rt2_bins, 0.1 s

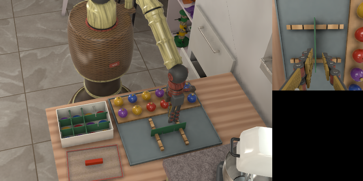R 737 59 121, 0 0 -100, -99 12 0, 23. Base. Camera 1717 -641 1557, -61 31 -73, 43 90 3

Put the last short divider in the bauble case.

0 129 130 126 128 128 126 211 128 128 128
